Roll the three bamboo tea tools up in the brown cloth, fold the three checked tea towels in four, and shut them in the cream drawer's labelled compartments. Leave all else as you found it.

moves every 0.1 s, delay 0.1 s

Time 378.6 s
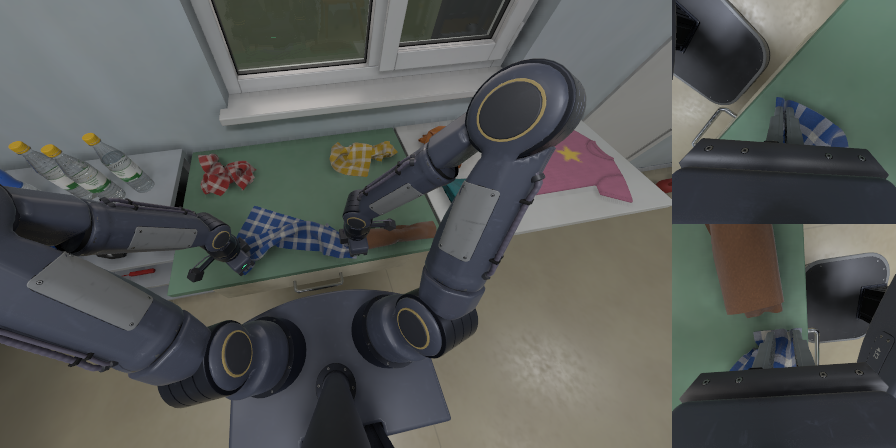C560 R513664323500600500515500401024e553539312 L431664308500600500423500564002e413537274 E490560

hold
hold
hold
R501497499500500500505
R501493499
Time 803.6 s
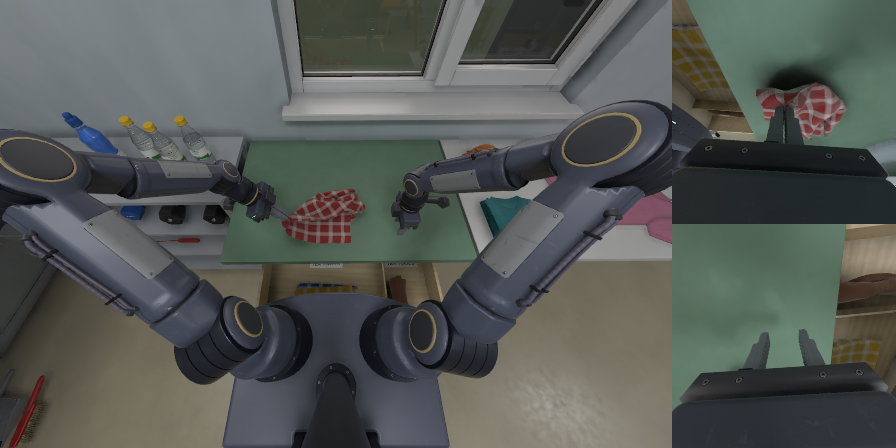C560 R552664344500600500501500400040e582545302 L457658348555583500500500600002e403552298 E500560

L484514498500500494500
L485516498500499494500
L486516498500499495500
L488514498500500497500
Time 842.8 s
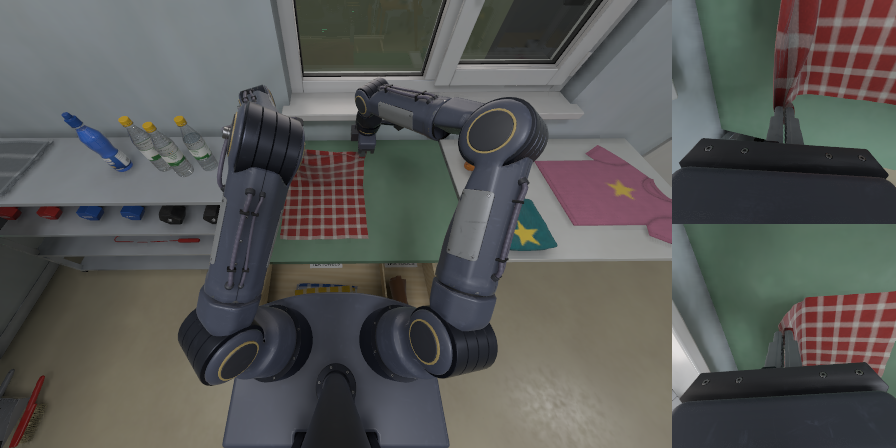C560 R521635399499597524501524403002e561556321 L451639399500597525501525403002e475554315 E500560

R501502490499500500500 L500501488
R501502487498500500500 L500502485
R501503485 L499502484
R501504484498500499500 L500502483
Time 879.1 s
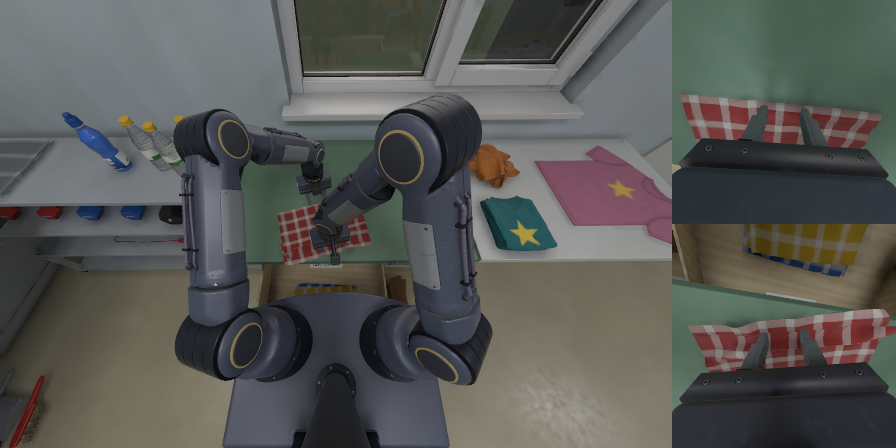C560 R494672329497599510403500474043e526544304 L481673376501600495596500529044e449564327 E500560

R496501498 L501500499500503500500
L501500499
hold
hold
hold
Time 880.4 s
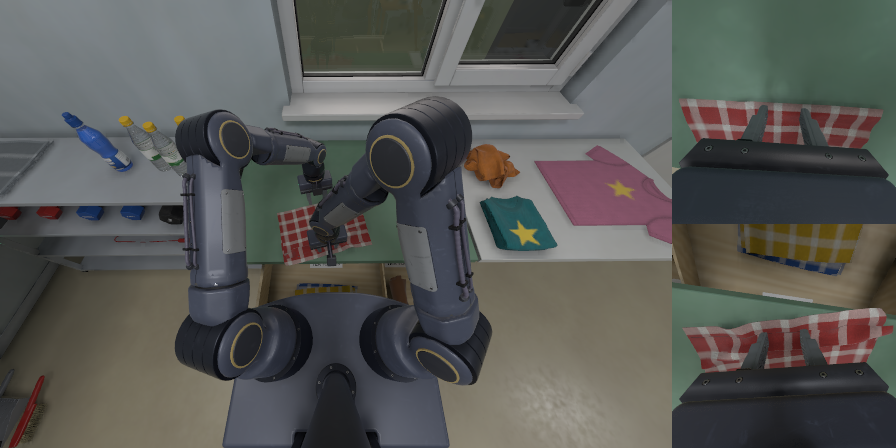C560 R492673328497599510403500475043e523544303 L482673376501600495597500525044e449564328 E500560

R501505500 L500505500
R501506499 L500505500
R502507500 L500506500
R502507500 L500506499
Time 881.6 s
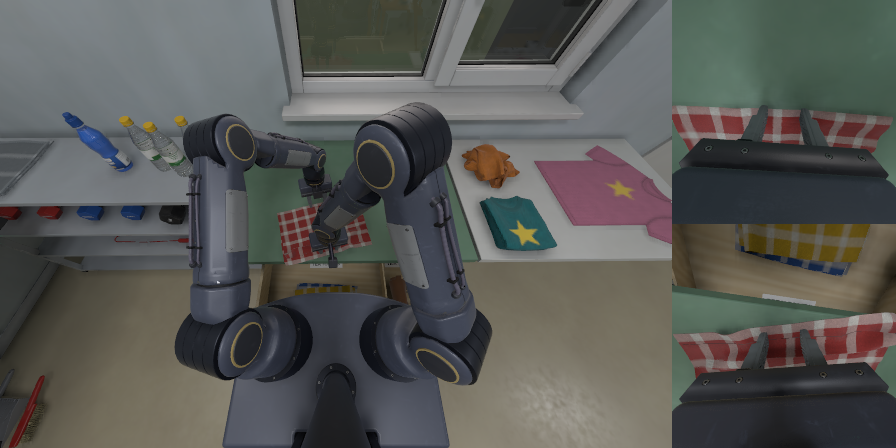C560 R493678329497599510403500475043e520548306 L482679377501600495597500525044e449568330 E500560

hold
hold
hold
hold
R501503499500500500495 L500502499500500500495
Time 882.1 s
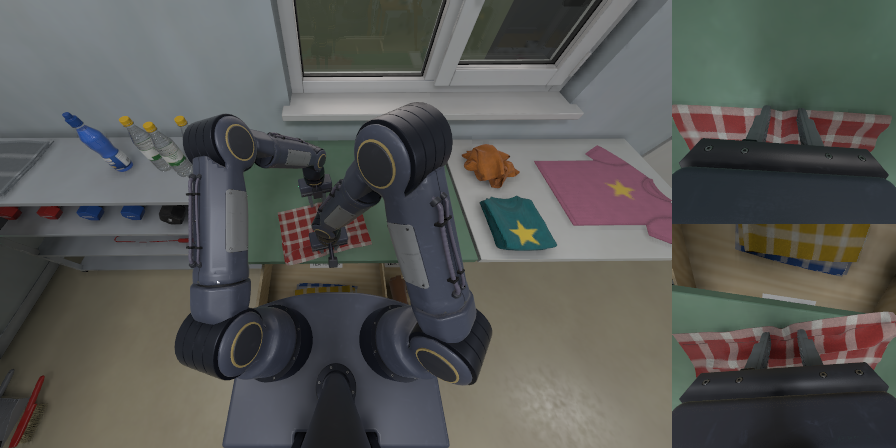C560 R493678329497599510403500475037e520548306 L482678377501600496597500525036e449568330 E500560

hold
R501503499500501500493 L500502499500500500494
hold
R501503499500500500495 L500502498499500500495
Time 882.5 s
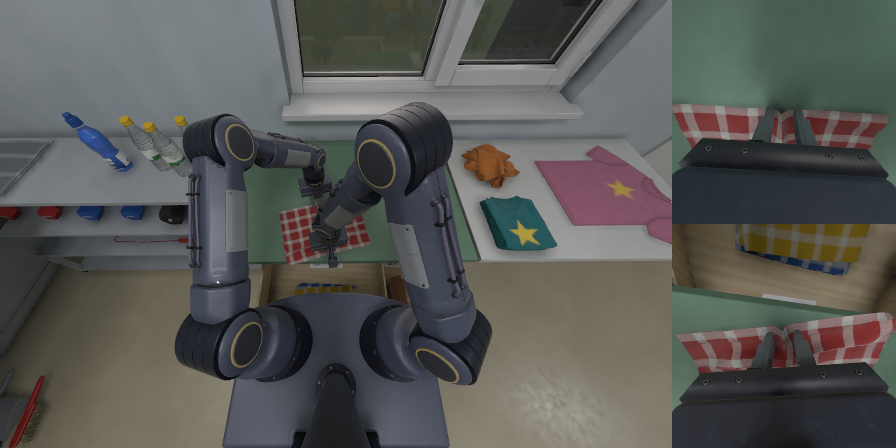C560 R493678329497599510403500475025e520548306 L482678377502600496597500525026e449568330 E500560

hold
hold
hold
R501503499500500500494 L500502498500500501494
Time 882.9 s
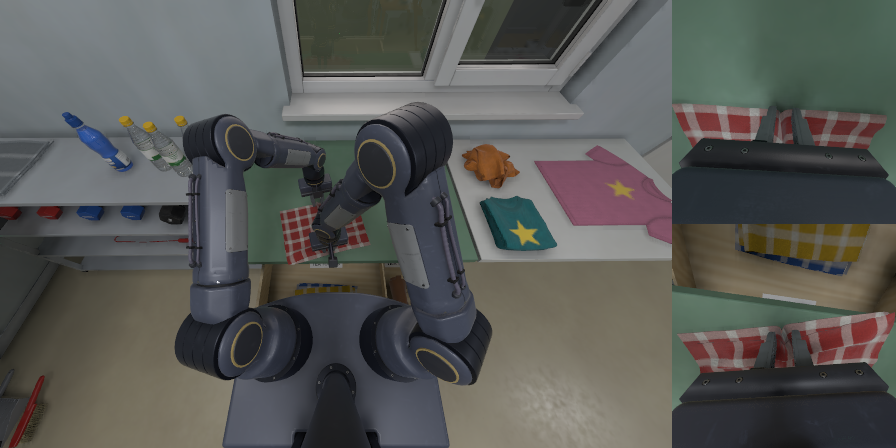C560 R493678329497599510403500475021e520548306 L482678377502600495597500525021e449568330 E500560

hold
hold
hold
R500503499500500500494 L499502498500500500495
hold
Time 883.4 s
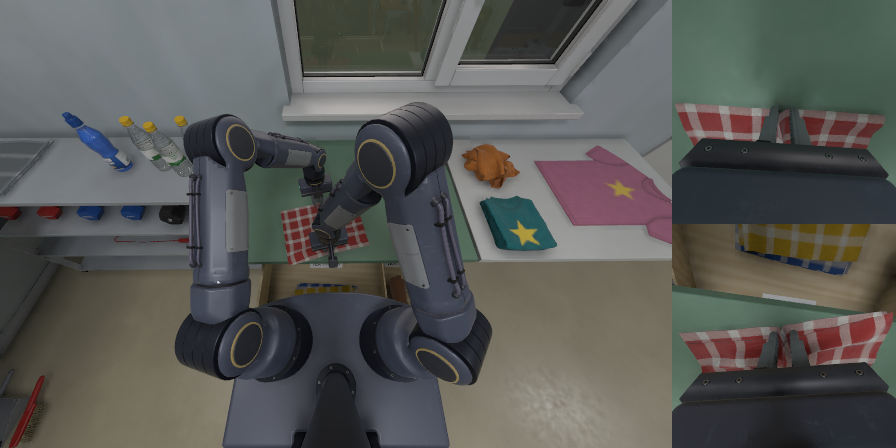C560 R493678329497599510403500475015e520548306 L482678377501600495597500525015e449568330 E500560

hold
hold
R501503499500500500497 L500502498500501500496
hold
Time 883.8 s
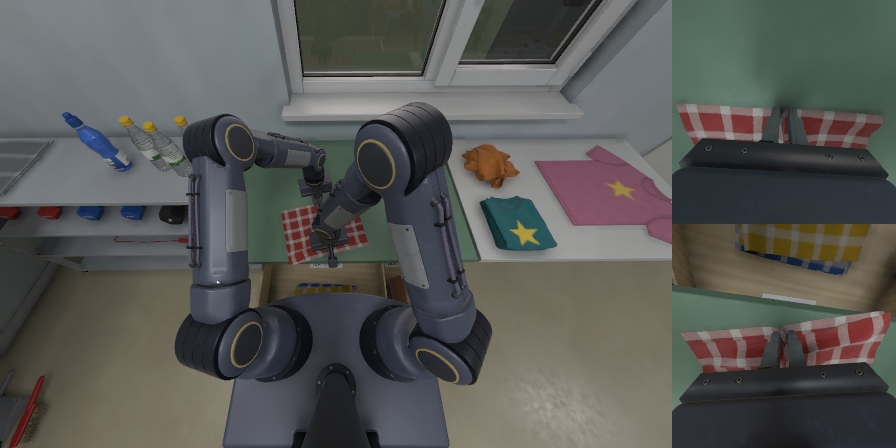C560 R493678329497599510403500475006e520548306 L481678377501600495597500525005e449568330 E500560

L500502499500500500503
hold
R501503499500500500497 L500502499500500501497
hold
L500502498500500500497
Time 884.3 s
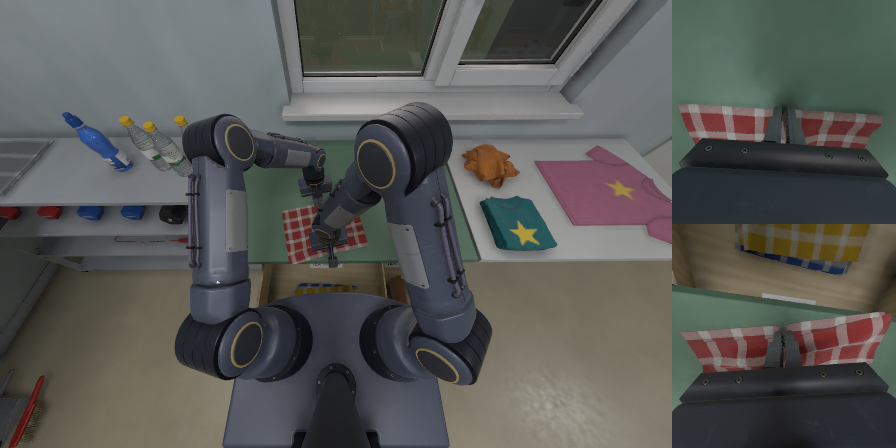C560 R493678329497599511403500475003e520548306 L482678377501600495597500525006e449568330 E500560

hold
hold
hold
L500502499499500500497
hold
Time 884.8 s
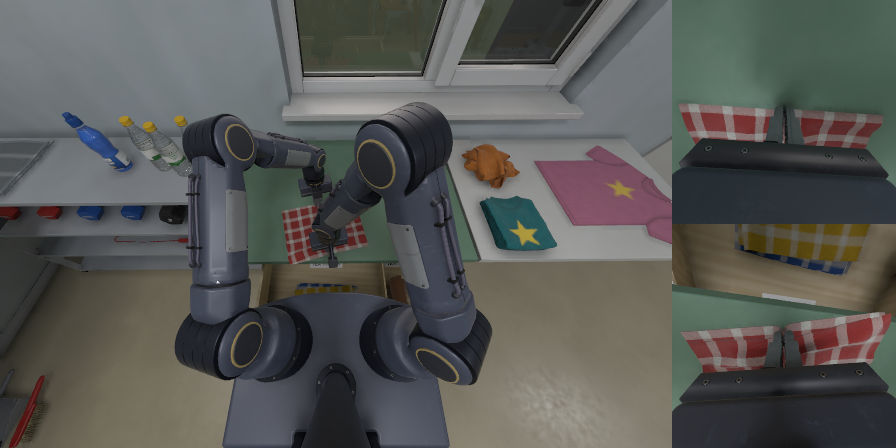C560 R493678329497599511403500475003e520548306 L482678377501600496597500525003e449568330 E500560

hold
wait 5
R501501499 L500500499
R501500499499501499500 L500499499
R501497499 L500496499
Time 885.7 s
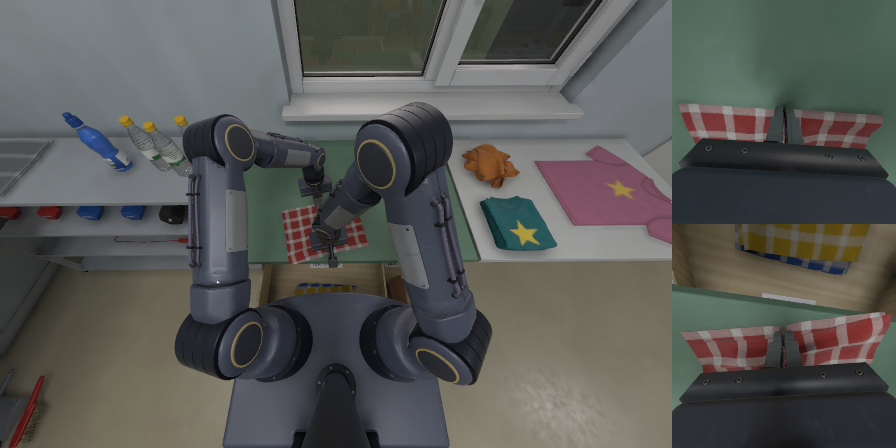C560 R493678329497599511403500475003e520548306 L481678377502600495597500525003e449568330 E500560

R501495499498500500500 L500494499
R501493499498500500500 L501492500
R500492500 L501491500501501500500
R500491500499500499500 L500491500
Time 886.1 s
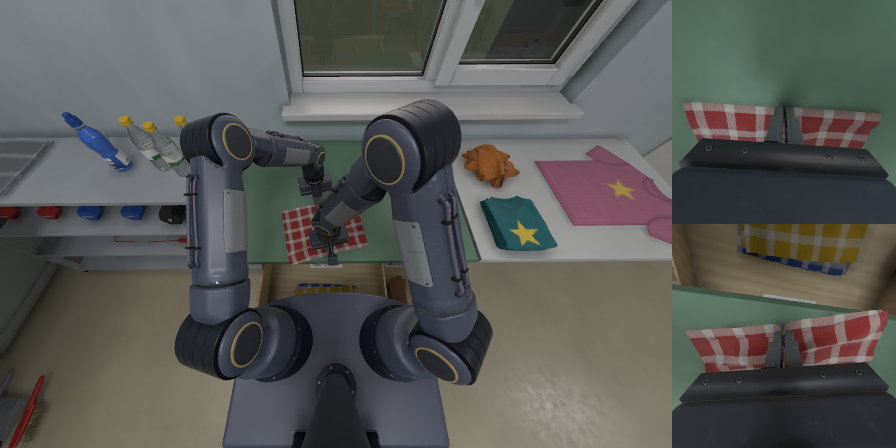C560 R493676329498600508403500476003e523547306 L481676377502600495597500525003e448567329 E500560

R500491499498500499500 L500491500
R500491500498501500500 L500490500
R500490501 L500489500
R500490500499500500500 L501489500
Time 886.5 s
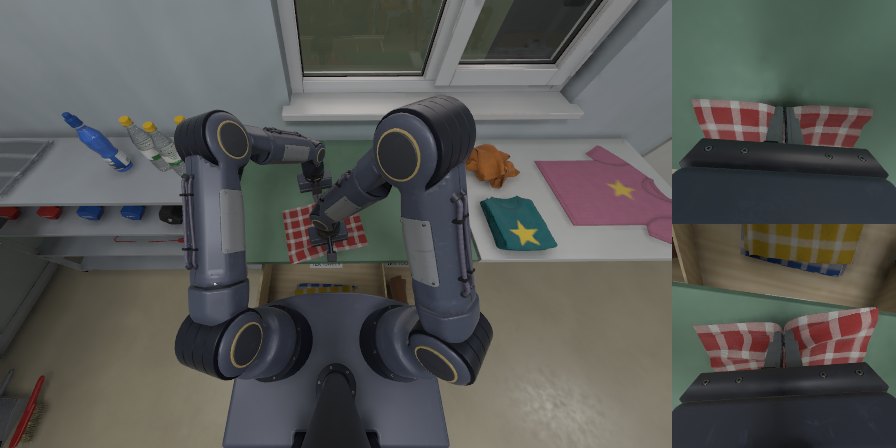C560 R493673330499600506403500476003e526545306 L481673377502600495597500524003e448564328 E500560

R500490500 L501490501
R501489500 L500489501
R501489500 L500488500
R500488500 L500487501
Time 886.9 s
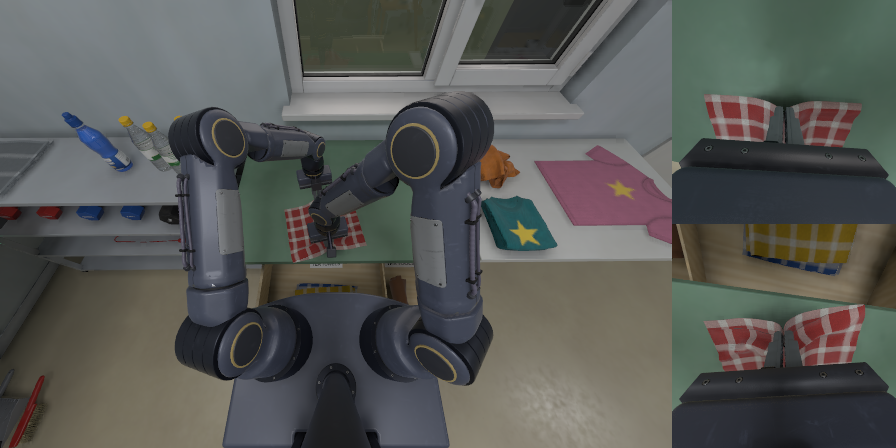C560 R493668330499600505403500476003e529543305 L481668377502600495597500524003e447562327 E500560

R500487501 L500487501
R500486501 L500486501
R500485502 L501485502
R500485502 L501485502
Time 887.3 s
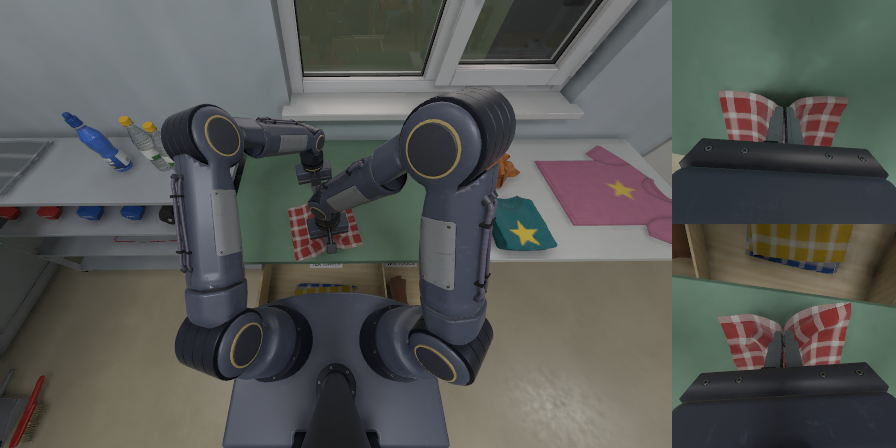C560 R493663331499600505403500476003e533541303 L481663378502600495597500524003e447560325 E500560

R500485502 L500485502
R500486501 L500485501
R500485502 L500485502
R501485502 L500485502
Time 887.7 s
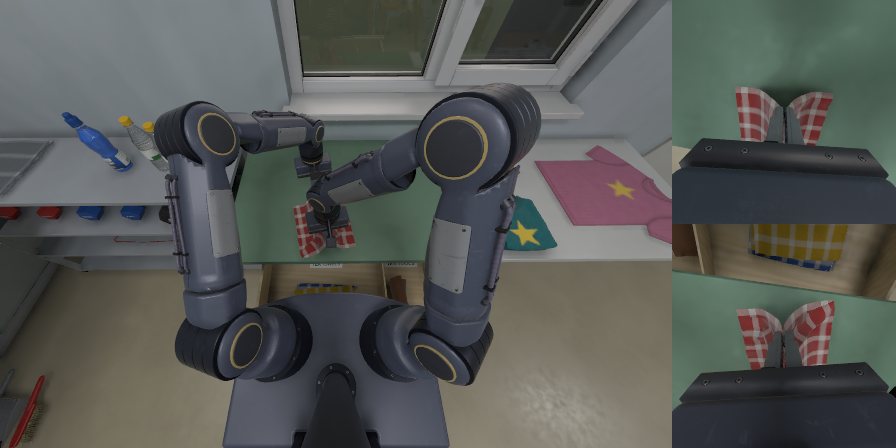C560 R493656332499600505403500476003e536538300 L481656379502600495597500524003e446558323 E500560

R501485502 L500485503
R500485503 L500485503
R500485504 L499484504e504497498
R501485504500499500500 L499484505500499501500
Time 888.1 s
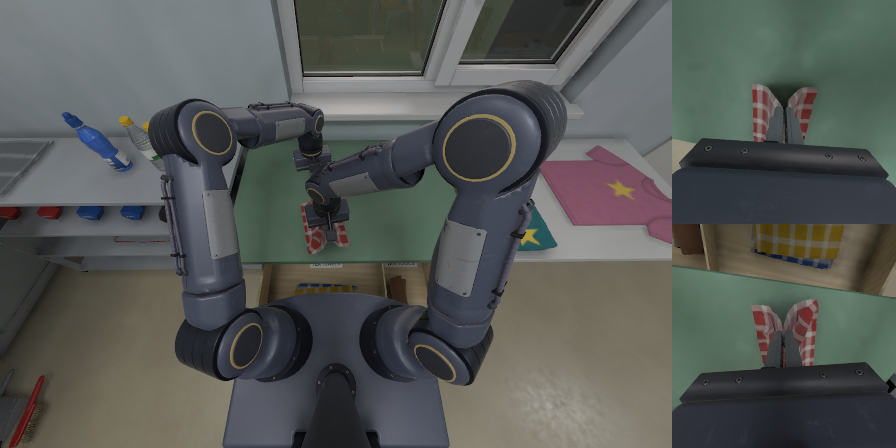C560 R493650333499600505403500476003e540537298 L481650381502600495597500524003e446557322 E500560

R501485504 L499484505
R501485504500498500500 L499485505500499500500
R501486504 L498486505500498500500
R501488505500498500500 L497488504500498500500
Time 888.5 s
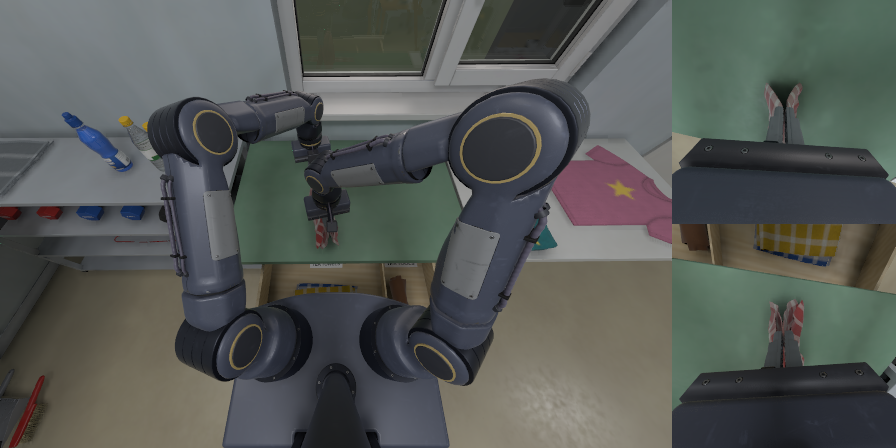C560 R493644336498600505403500475003e543535296 L481643383501600495597500525003e447555321 E500560

R501490506500498500500 L497490504500498500500
R501492507500498500500 L497492503500497500500
R502495507500497500500 L497495502500496500500
R504497508500494500500 L495496502500495500500
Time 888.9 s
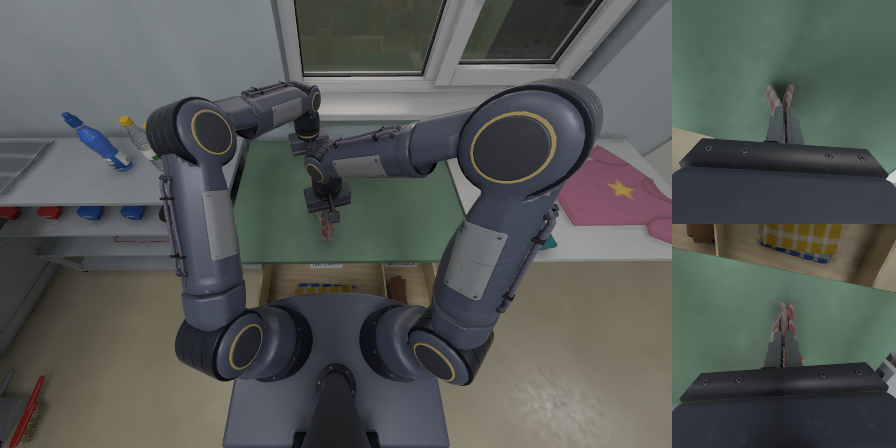C560 R493639339498600505404500472003e545535296 L479639385501600495596500529003e447555321 E500560

R505497510500492500500 L493497502500492500500
R507497511500490500500 L491497501500489500500
R510497512500488500500 L490497501500488500500
R511497512501486500500 L489498501500486500500
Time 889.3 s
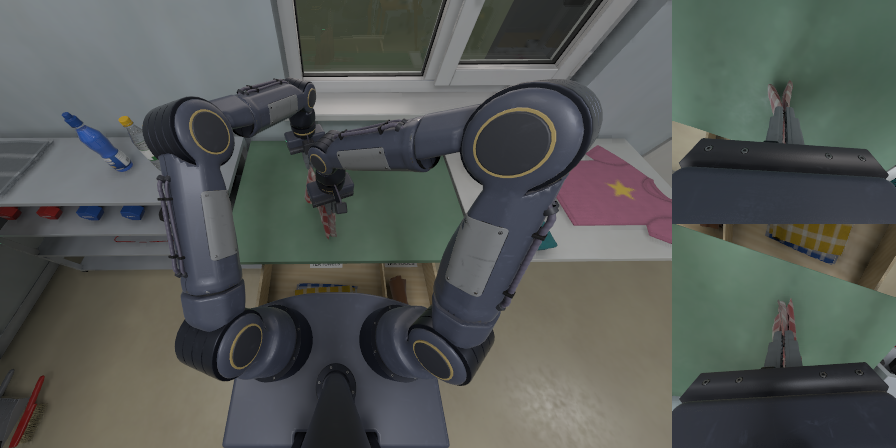C560 R496638343498600504408500461003e547536298 L476638386502600495592500540003e446555321 E500560

R511498513501485500500 L489498501500485500500
R511498514500484500500 L488498501500484500500
R512499515500484500500 L488498501500484501500
R511499514500484500500 L489498500500484501500
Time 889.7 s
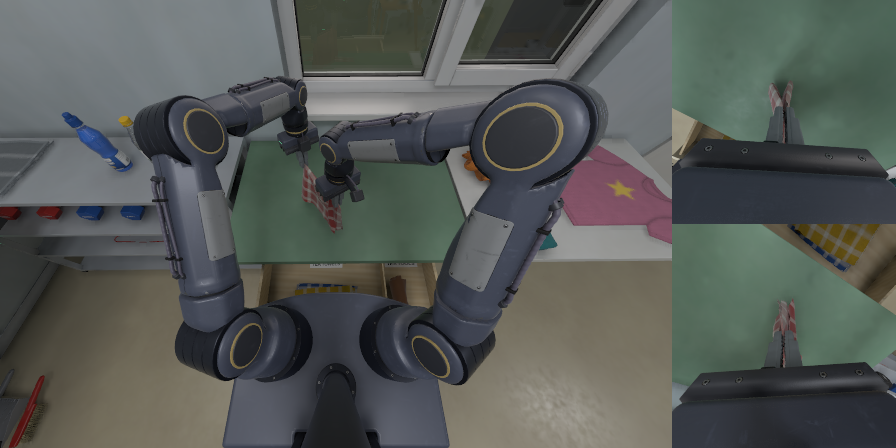C560 R500637349497600504419500442003e551538301 L472637387503600496581500559003e444554320 E500560

R509499514500484500500 L491498499500484500500
R508499514500485500500 L492499499500485500500
R506499514500486500500 L494499499500486500500
R505499515500486500500 L495499498500486500500
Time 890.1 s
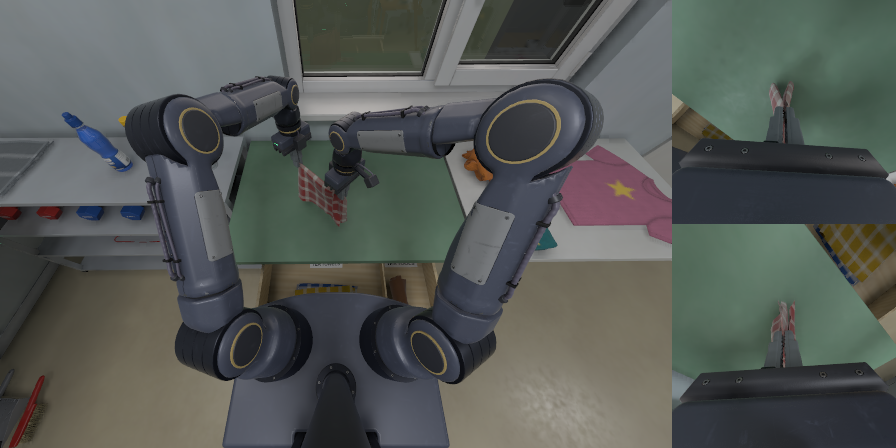C560 R504637356496600503435500424003e555540305 L467637388504600496565500576003e443553319 E500560

R505499517500486500500 L495499497500486500500
R505500518500485500500 L495499496500485500500
R505500518501485500500 L495499495500485500500
R505499519501484500500 L496499495500485500500
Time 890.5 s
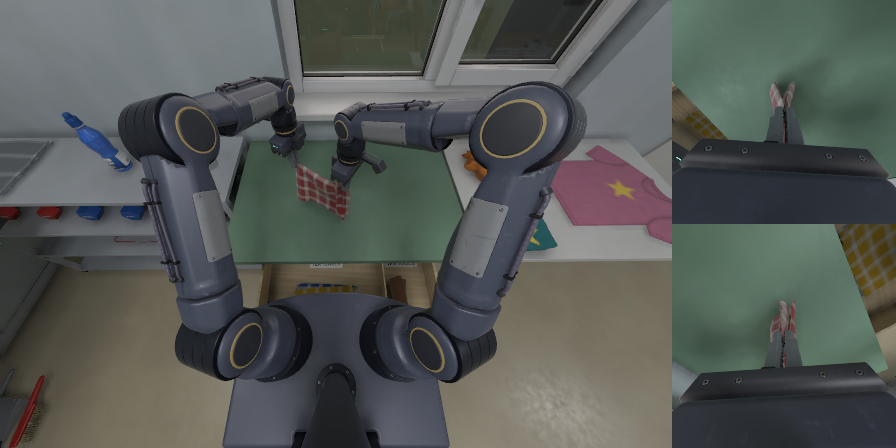C560 R506637363495600502453499412003e556544309 L465637387505600497547500588003e442551317 E500560

R504499519501485500500 L496499494500484500500
R504500518500485500500 L496500494500485500500
R503499517500486500500 L496499494500486500500
R503499517500487500500 L497499494500487501500
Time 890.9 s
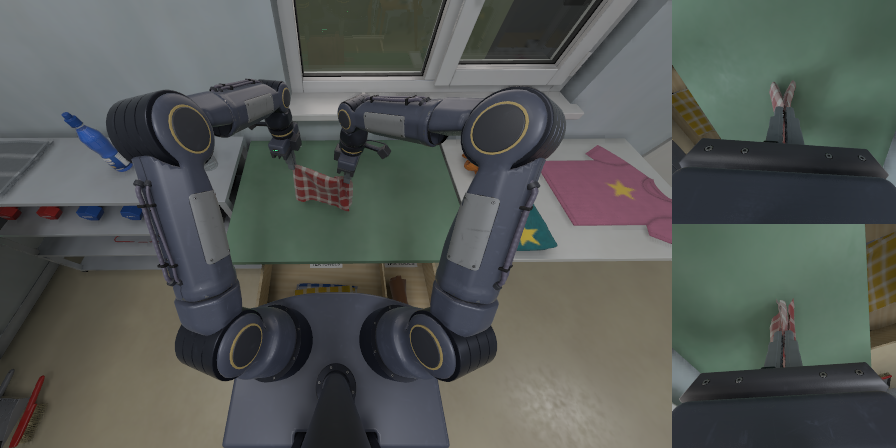C560 R508637372495600501474500403003e557548315 L463637385505600498526500597003e442549315 E500560

R503499515501487500500 L497499495500488500500
R503500513501489500500 L498499495500489500500
R502499511500491500500 L497499495500490500500
R502499508500493500500 L498499496500493500500
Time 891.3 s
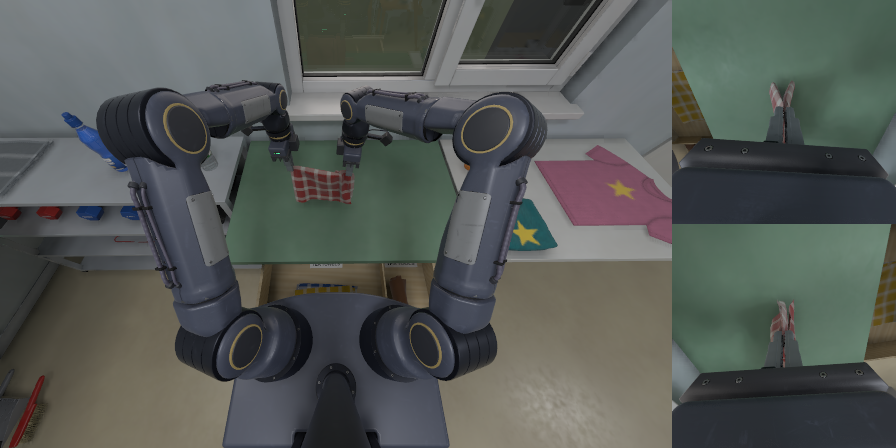C560 R509637379495600501493500400003e557553319 L462637383505600499507500600003e442547313 E500560

R502499505500495500500 L499499497500495500500
R501500502
hold
hold
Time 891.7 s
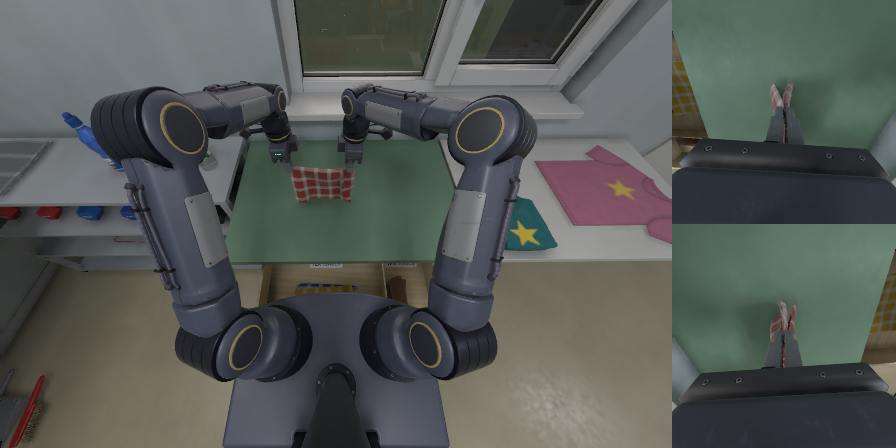C560 R510637382495600500500500400003e557555321 L461637382505600500499500600003e442546312 E500560

hold
hold
hold
hold
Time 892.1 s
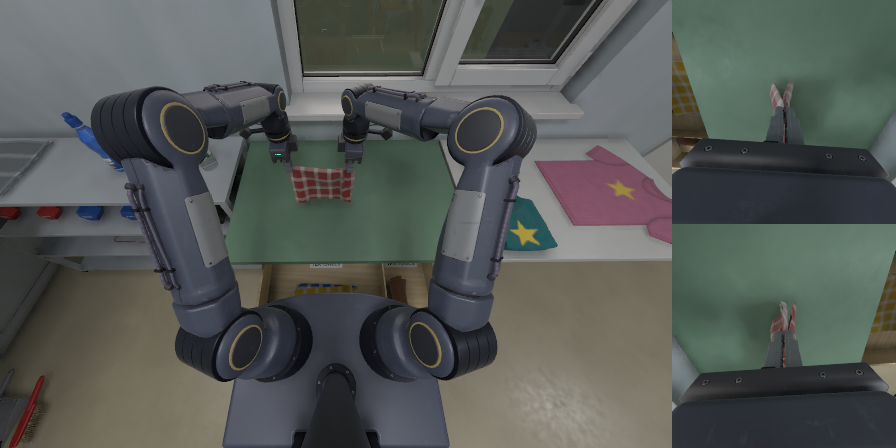C560 R510637382495600500500500400003e557555321 L461637382505600500500500600003e442546312 E500560

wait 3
B496500500
B487499500
B475497500
B463496500
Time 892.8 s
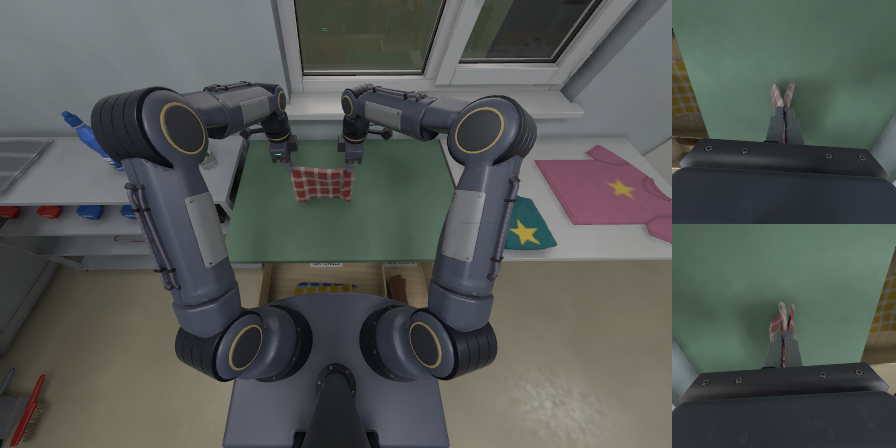C560 R510637381495600499500499400003e557555320 L461637381505600499500501600003e442546311 E500560

B453495500
B446494499
B440493499
B437493500
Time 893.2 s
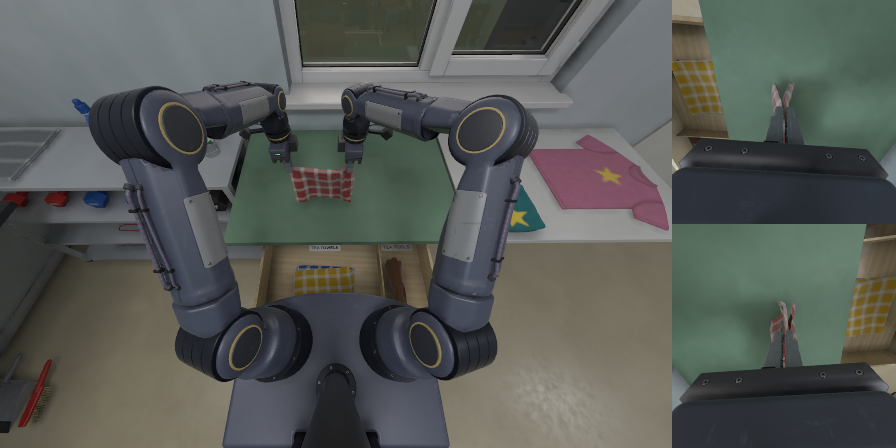C560 R510637381495600500500500400003e557554320 L461637381505600499500501600003e442546311 E500560

B435493500
B436493499
B441494499
B445494500
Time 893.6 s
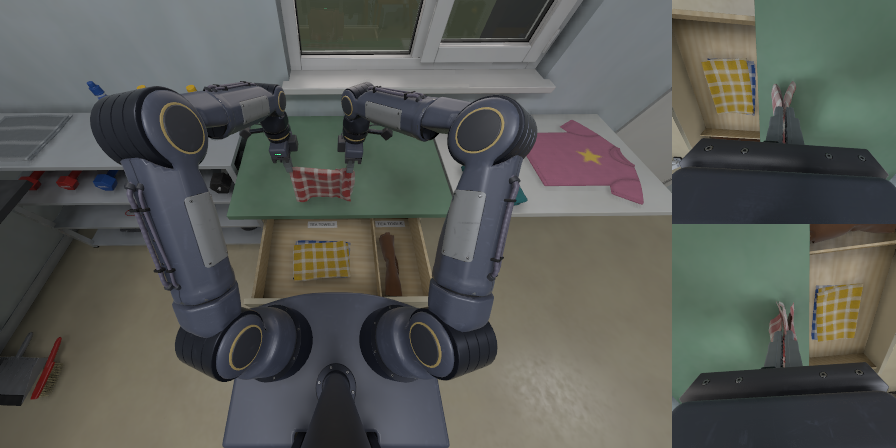C560 R510637382495600500500500400003e557555321 L461637382505600500500500600003e442546312 E500560

B454495500
R500500501 B462496500
B473497500
B485498500
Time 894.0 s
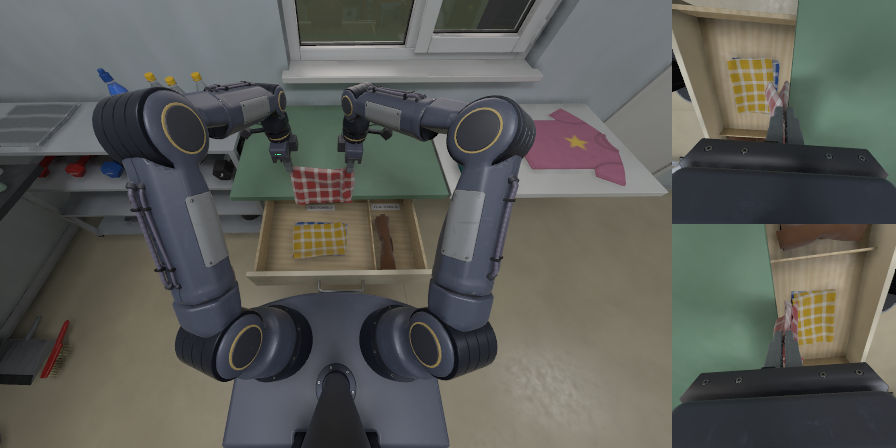C560 R510637383495600500500500400003e556555322 L461637382505600500500500600003e442547313 E500560

hold
hold
hold
hold
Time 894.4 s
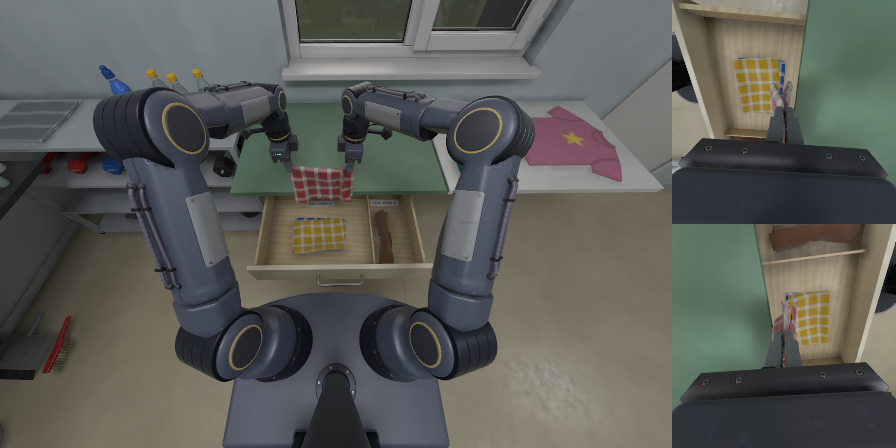C560 R510637382495600500500500400003e556555321 L461637382505600499500501600003e442547312 E500560

hold
hold
hold
hold
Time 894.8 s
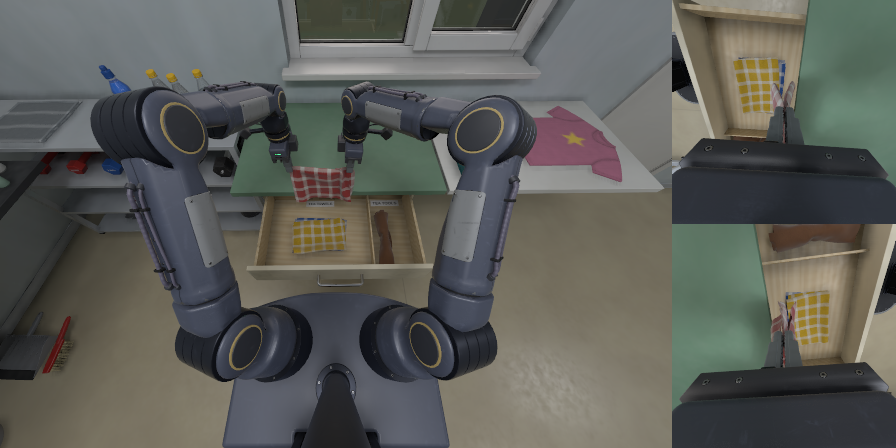C560 R510637382495600500500500400003e557555321 L461637382505600500500500600003e442546312 E500560

hold
hold
hold
hold
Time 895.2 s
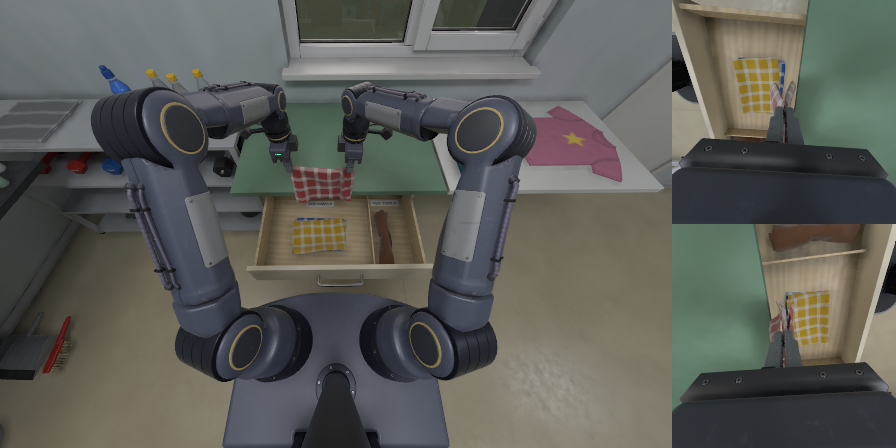C560 R510637382495600500500500400003e557555321 L461637382505600500500500600003e442546312 E500560

hold
hold
hold
hold
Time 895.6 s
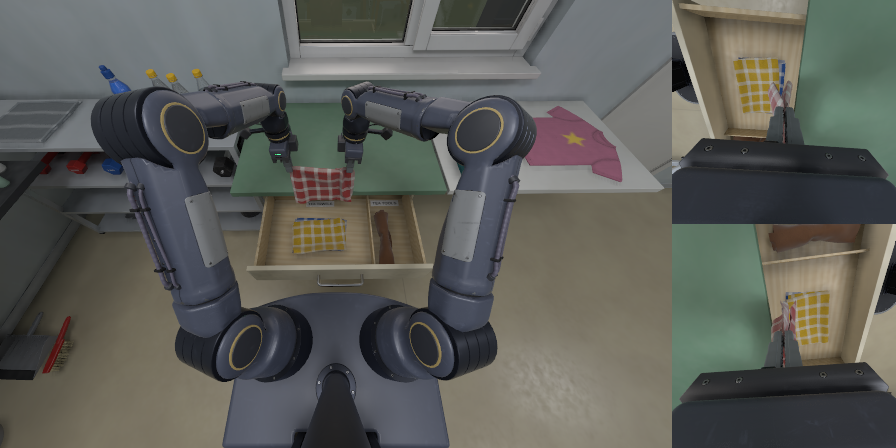C560 R510637382495600500500500400003e557555321 L461637382505600500500500600003e442546312 E500560

hold
hold
hold
hold
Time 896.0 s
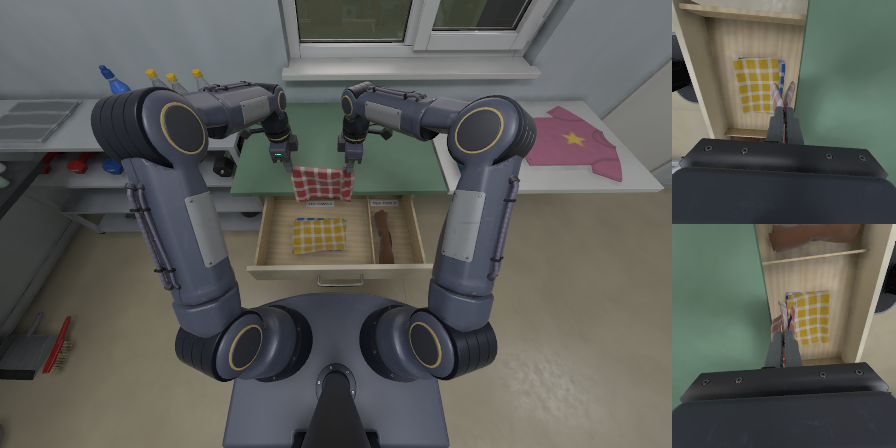C560 R510637382495600500500500400003e557555321 L461637382505600500500500600003e442546312 E500560

hold
hold
hold
hold
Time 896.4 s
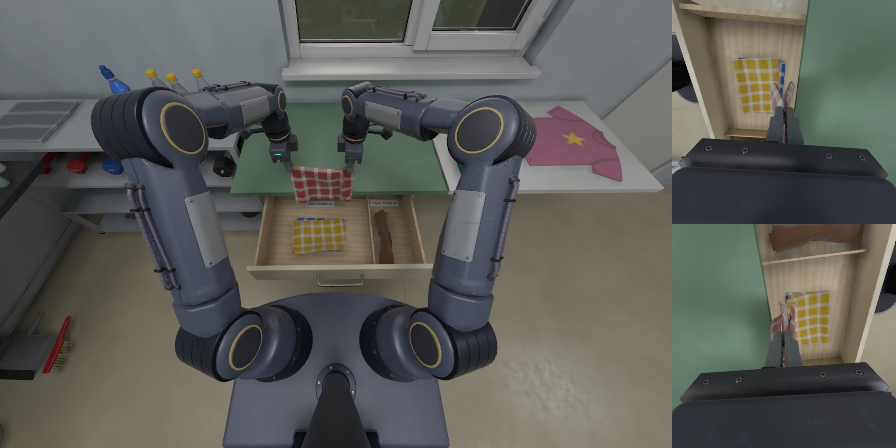C560 R510637382495600500500500400003e557555321 L461637382505600500500500600003e442546312 E500560

hold
hold
hold
hold
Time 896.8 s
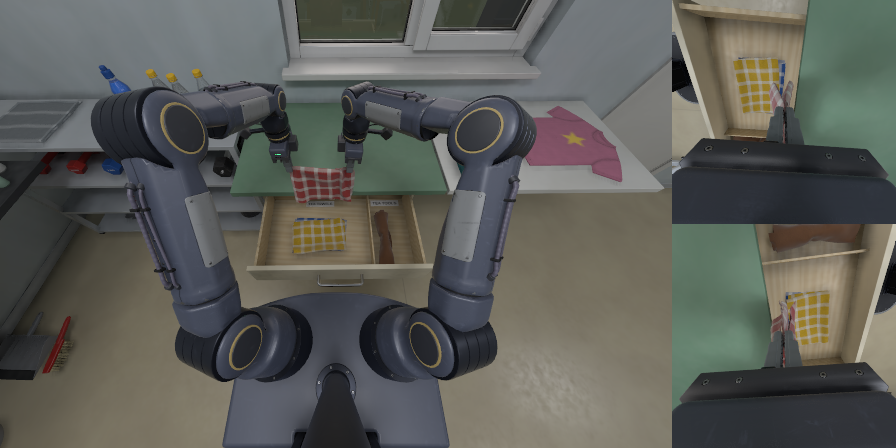C560 R510637382495600500500500400003e557555321 L461637382505600500500500600003e442546312 E500560

hold
hold
hold
hold
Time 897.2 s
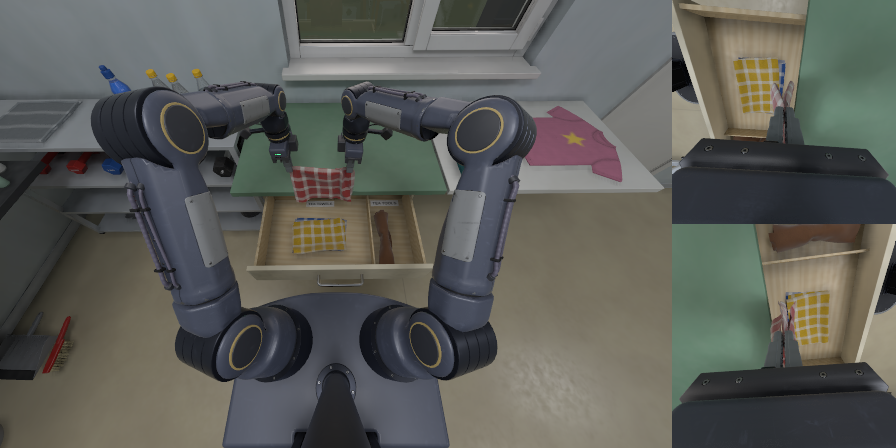C560 R510637382495600500500500400003e557555321 L461637382505600500500500600003e442546312 E500560

hold
hold
hold
hold
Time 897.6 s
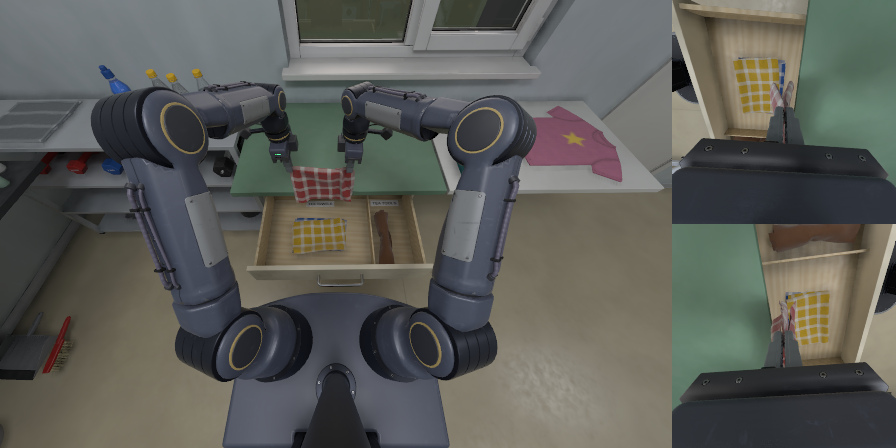C560 R510637382495600500500500400003e557555321 L461637382505600500500500600003e442546312 E500560

hold
hold
R499503499 L499503499
R498507500 L498507499
R498511501500499500500 L497511500500499500500
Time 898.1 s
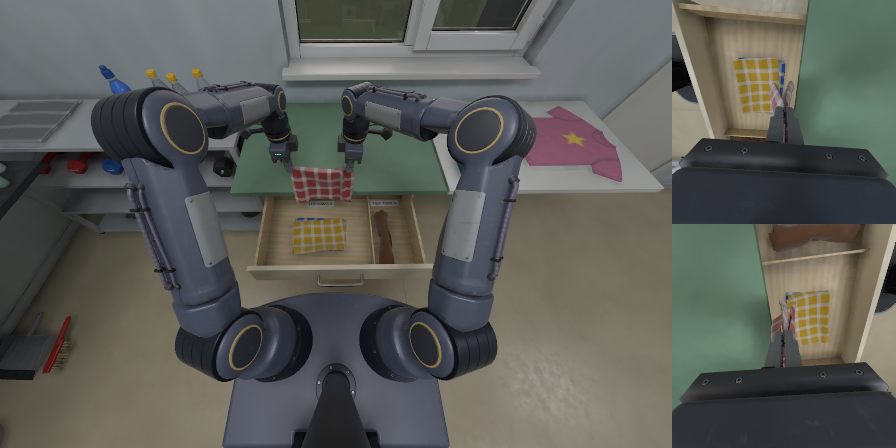C560 R510638382495600500500500400003e556555321 L461637382505600500500500600003e442547312 E500560

R497513501 L497513500
R496516502500499500500 L496516500500499500500
R496517502501498500500 L496518500501499500500
R496519502 L495520500501498500500
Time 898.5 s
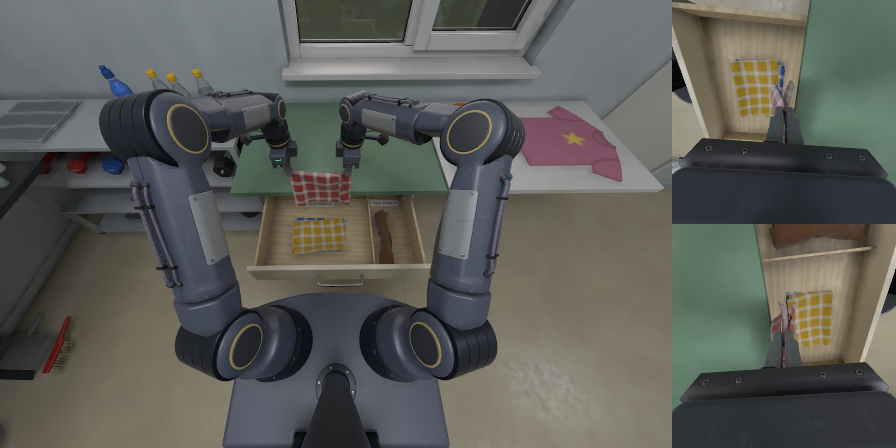C560 R508644383495600500501500400003e555558324 L460643382505600499498501600003e442549314 E500560

R495521502500499500500 L495520500
R495521502500499500500 L495521500500499500500
R495522502500498500500 L496522500500499500500
R496521501 L496521500500498500500
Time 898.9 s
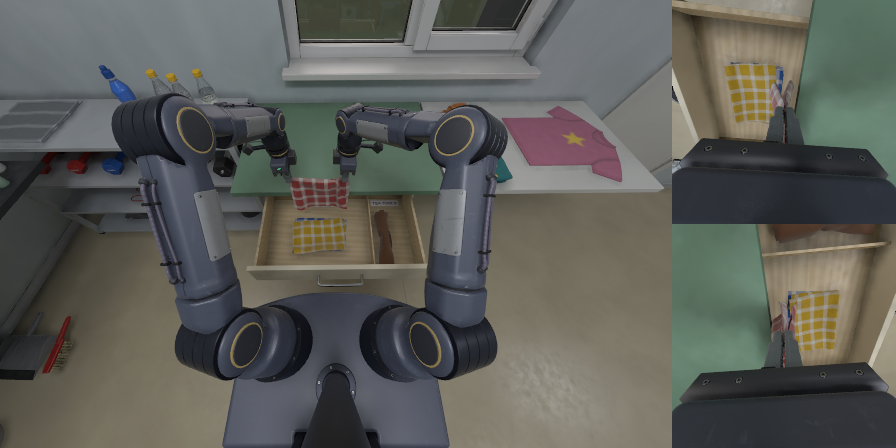C560 R506653384495600500503500400003e553562327 L458653383505600500497500600003e441552317 E500560

R497520502501499500500 L496520499
R498519501 L497519499
R498519500500499500500 L498518500
R499517500 L499517500
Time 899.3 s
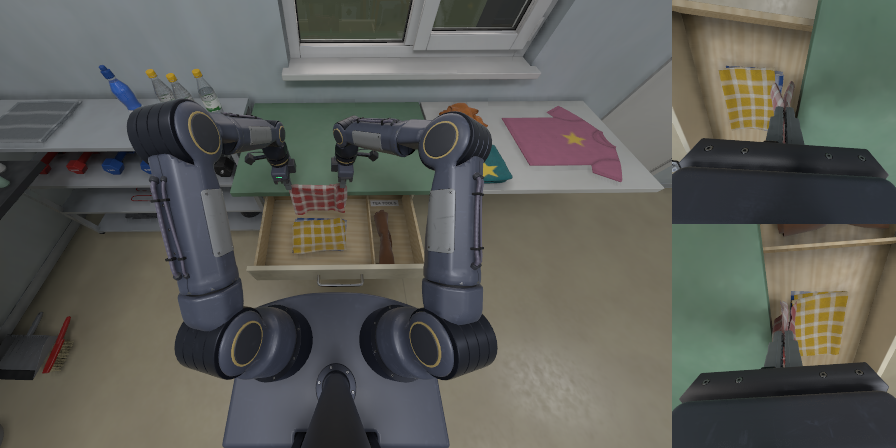C560 R505662385495600500505500400003e551567330 L456662383505600500495500600003e441556321 E500560

R500516500 L499516499
R500514499 L500514499
R500514498 L500514499
R500513498 L500513498
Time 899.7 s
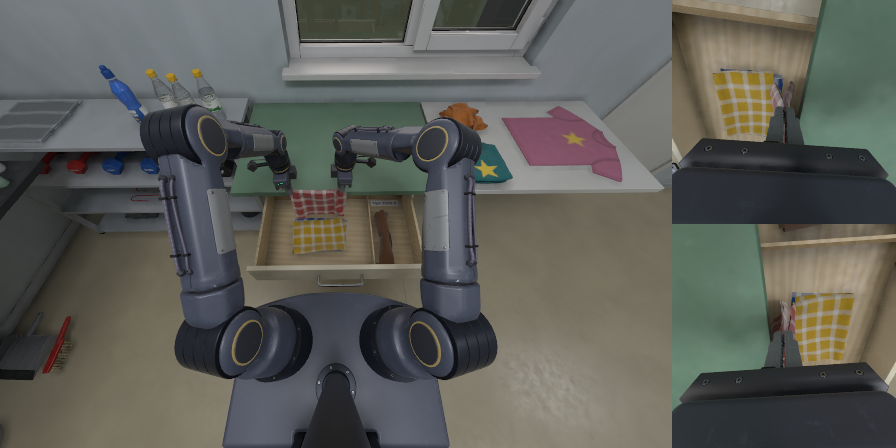C560 R504669386495600500505500400003e550571332 L456669383505600500495500600003e441560324 E500560

R501512498 L500512498
R501508497 L500508497
R501505496 L500505496
R500503492 L500502493
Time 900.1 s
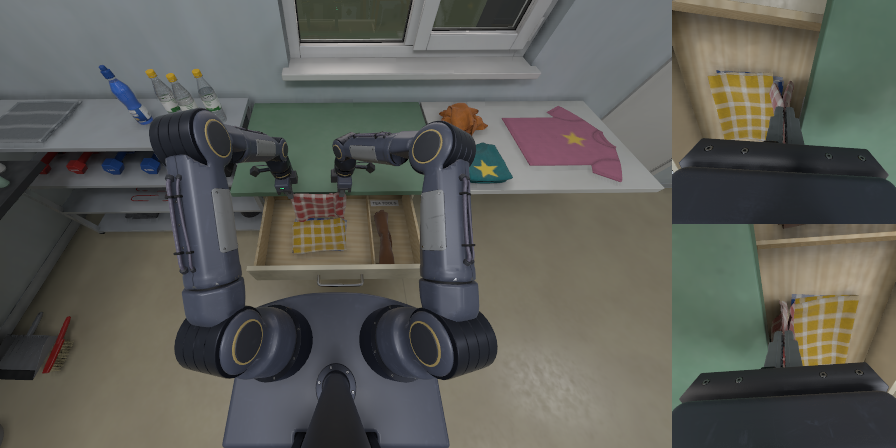C560 R504675385495600500505500400003e549574333 L456675382505600500495500600003e441562326 E500560

R500502489 L501501489
R500500487 L501501486
R501500486 L500501485500499500500
R500502486 L500501486
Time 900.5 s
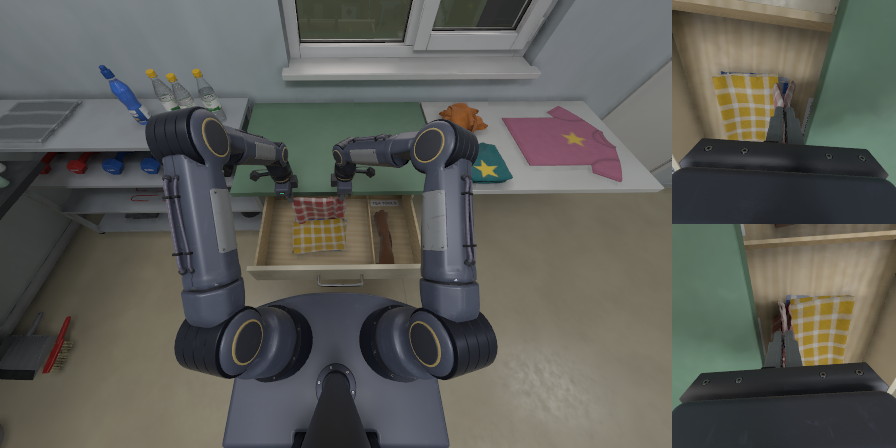C560 R504676381495600500505500400003e549572333 L456676378505600500495500600003e441561325 E500560

R500503486 L500502487
R500504486 L500504487
R501504487 L500505487501500500500
R501505488501500500500 L500506487
